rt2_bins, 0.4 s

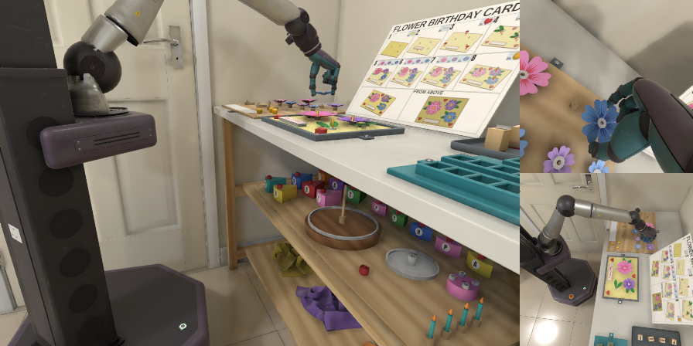R 648 -337 849, 1 -1 -100, 78 -62 2, 38, tips 15 10 125, 15 84 126, 6 43 69, -10 41 61, -21 40 55. Base. Camera -352 -697 901, 81 50 -31, 52 -85 0

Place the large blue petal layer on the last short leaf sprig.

0 58 98 128 128 128 128 192 128 128 128 128 128 128 128 128 128 128 128 128 128 128 128 128 128 128
